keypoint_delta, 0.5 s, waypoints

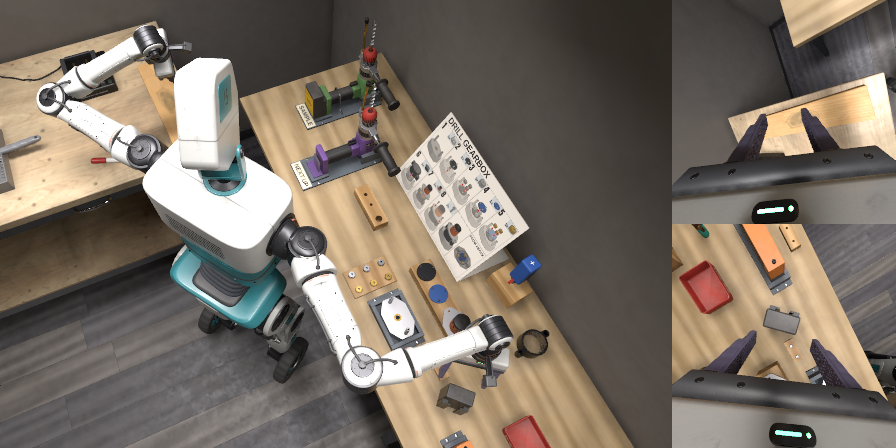R 381 1356 224, -3 98 -21, -97 1 23, 100. L -447 1256 1127, -1 90 44, 21 43 -88, 62. Base. Camera 1506, 4 90 43, 100 -4 0

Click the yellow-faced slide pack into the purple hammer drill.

R512510478483499478492495508 L500500500
